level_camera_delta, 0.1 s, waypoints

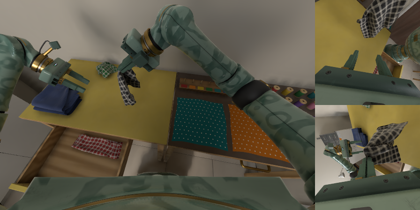R -119 274 321, -77 64 3, 64 77 -2, 2. L -307 371 328, 69 72 -8, 16 -26 -95, 52. Base. Head 0 58. Camera 1305, 0 85 53, 100 0 0

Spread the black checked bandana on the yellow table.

R493514501502500500498 L494501504493493513497 B500500500 E499500
